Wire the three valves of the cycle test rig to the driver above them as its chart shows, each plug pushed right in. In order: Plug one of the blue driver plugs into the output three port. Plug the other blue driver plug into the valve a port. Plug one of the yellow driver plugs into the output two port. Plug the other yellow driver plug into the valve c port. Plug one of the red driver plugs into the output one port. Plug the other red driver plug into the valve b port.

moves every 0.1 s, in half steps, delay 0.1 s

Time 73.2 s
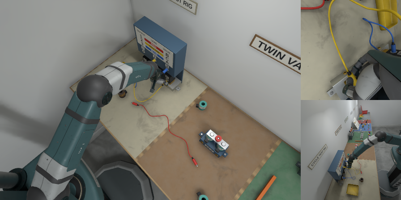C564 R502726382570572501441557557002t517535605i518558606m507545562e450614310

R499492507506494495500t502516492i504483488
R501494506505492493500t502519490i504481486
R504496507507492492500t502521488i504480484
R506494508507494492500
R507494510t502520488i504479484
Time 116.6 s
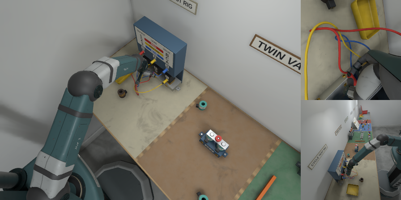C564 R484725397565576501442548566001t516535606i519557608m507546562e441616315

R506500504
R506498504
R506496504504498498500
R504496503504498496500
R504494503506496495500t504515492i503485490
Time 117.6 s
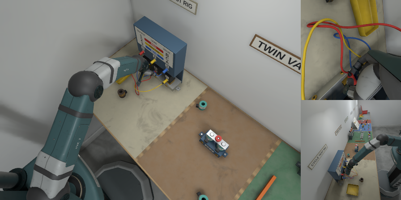C564 R486725398568573507443547567001t516536605i519558609m507546562e442616315

R510492511
R511492513504500498500
R513492513
R514492515
R515492517
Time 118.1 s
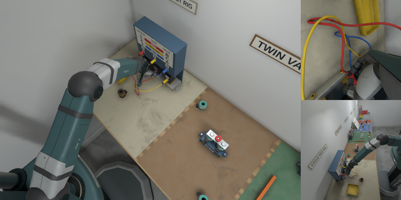C564 R487725399569571510443546568001t516536605i519558609m507546562e442616315

R515492517
R511494513502500499500
hold
R506494508
R501494506
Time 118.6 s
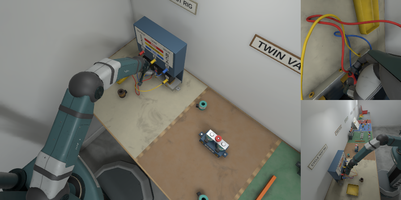C564 R487725400570571510443547567000t516536605i519558609m507546562e442616315

R499494503
R498496501
hold
hold
R500500500500500500500
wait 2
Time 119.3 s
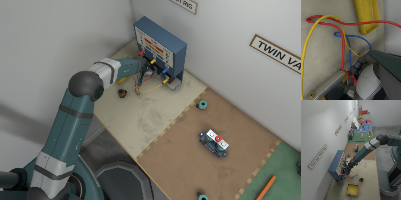C564 R487725399570571510443546568000t515536605i519558609m507546562e442616315

hold
Rt506525483
Rt505520488i504480485m500499503
Rt503505496i501495494m500498507
Rt502492501i499508499m500498511
Rt502489502i498512499
Rt501488503i497512500m499500507
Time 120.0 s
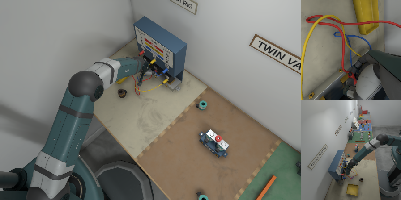C564 R487725400570571510443546568004t517533605i519561607m507543571e442616315

Rt500493501i498509500m499501505
Rt500498500i499506500
Rt500500499
R491492495t500502499i500500499m500500499
R478482491501500502500t500505498i501494499m501499497
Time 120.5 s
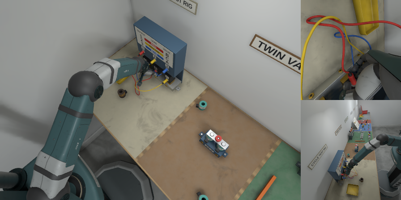C564 R486724399569571511443546568019t517525606i517573607m506544577e441615314

R465476484t501510497i502490497
R455474473501498502500t501513496i502487496m500500497
R438474457502498504500t500496501i500501501m500501500
R427474442m500500501
R431462432503502505500i499507503
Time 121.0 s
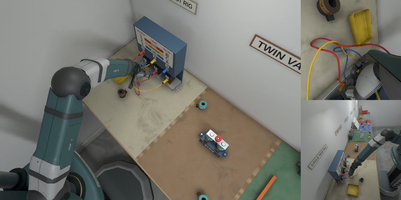C564 R474718392568572513441544568007t518532604i518564606m506544573e437605310

R444448427505508506500
R468434427511516508500
R489422427513522509500
R500416428513524509500
R506416430513524509500
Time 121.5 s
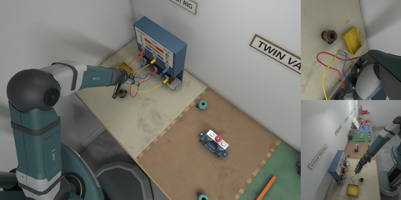C564 R464701372564576512447533579016t517525606i517569607m506543575e429585294

R507418434515524508500
R509422437515524508500
R508438449511520508500
R507456465507514505500
R506476481
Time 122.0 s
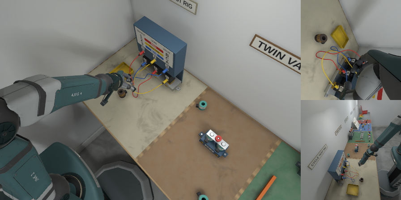C564 R464681356561579509463517591016t517525606i517569607m506543575e422570269

hold
hold
hold
hold
hold
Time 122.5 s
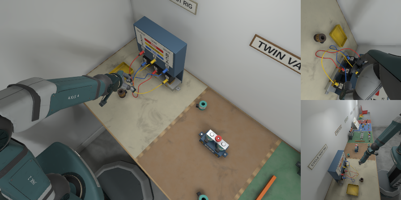C564 R465680355561579509464518592016t517525606i517569607m506543575e422569267

hold
hold
hold
hold
hold
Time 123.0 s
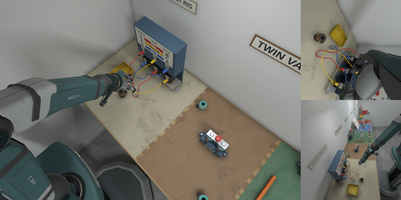C564 R465680355561579509464518592016t517525606i517569607m506543575e422569267

hold
hold
hold
hold
hold
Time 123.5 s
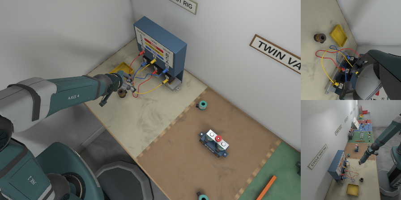C564 R465680355561579509464518592016t517525606i517569607m506543575e422569267

done
